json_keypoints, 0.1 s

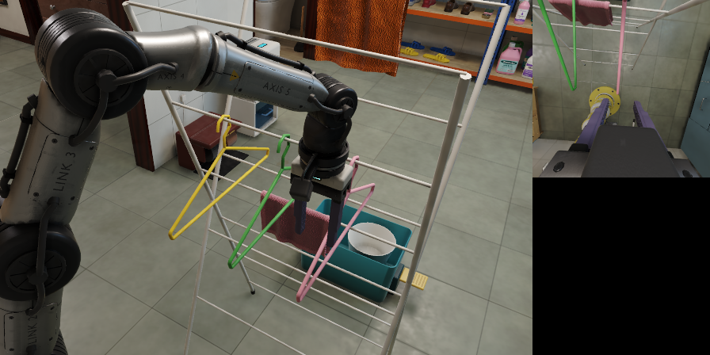R 391 -180 1021, 6 0 -100, 0 -100 0, 45. Camera -97 -366 1498, 70 41 -58, 52 -86 3
{"arm": {"points": [383.8, -180.1, 1140.8, 391.0, -147.6, 1021.0, 391.0, -212.6, 1021.1]}}

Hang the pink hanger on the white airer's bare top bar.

{"arm": {"points": [407.0, -172.4, 1105.7, 416.6, -140.1, 986.0, 416.6, -205.1, 986.1]}}
